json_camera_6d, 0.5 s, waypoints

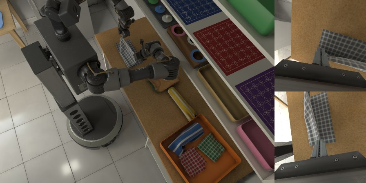R 0 -250 1508, -33 6 94, 86 -38 33, 2. L -110 -433 1591, -13 24 96, 46 87 -15, 2. Base. Camera 2175, 2 -44 -90
{"right": {"position": [0.000, -0.250, 1.508], "rotation": [-0.375, -0.924, -0.074, 0.865, -0.377, 0.331], "gripper": 0.002}, "left": {"position": [-0.110, -0.433, 1.591], "rotation": [0.876, -0.426, 0.226, 0.463, 0.873, -0.153], "gripper": 0.002}, "base": [0.000, 0.000, 0.000]}

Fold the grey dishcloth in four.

{"right": {"position": [0.020, -0.246, 1.542], "rotation": [-0.352, -0.933, -0.069, 0.859, -0.351, 0.371], "gripper": 0.000}, "left": {"position": [-0.093, -0.430, 1.627], "rotation": [0.803, -0.529, 0.274, 0.560, 0.827, -0.044], "gripper": 0.005}, "base": [0.000, 0.000, 0.000]}
